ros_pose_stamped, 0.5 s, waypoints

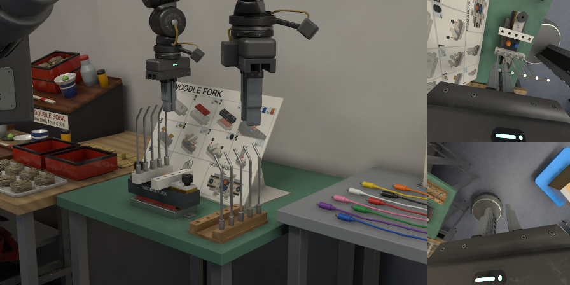R 440 -401 351, -1 0 -100, -17 -99 0, 28. L 481 223 250, 0 0 -100, -88 -48 0, 4. Base. Camera 65 -1295 549, 32 92 -24, 94 -33 0
right_pose: {position: {x: 0.4403, y: -0.4013, z: 0.3508}, orientation: {x: -0.996, y: 0.086, z: 0.003, w: 0.001}}
right_gripper: {position: 0.0279}
left_pose: {position: {x: 0.4813, y: 0.2228, z: 0.2503}, orientation: {x: -0.861, y: 0.509, z: 0.001, w: 0.001}}
left_gripper: {position: 0.0042}
base: {forward: 0.0000, left: 0.0000, turn_left: 0.000}

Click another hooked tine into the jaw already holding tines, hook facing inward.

right_pose: {position: {x: 0.4403, y: -0.4015, z: 0.3507}, orientation: {x: -0.996, y: 0.086, z: 0.003, w: 0.001}}
left_pose: {position: {x: 0.4818, y: 0.2227, z: 0.2491}, orientation: {x: -0.860, y: 0.509, z: 0.000, w: 0.000}}
left_gripper: {position: 0.0002}
base: {forward: -0.0001, left: 0.0000, turn_left: 0.000}
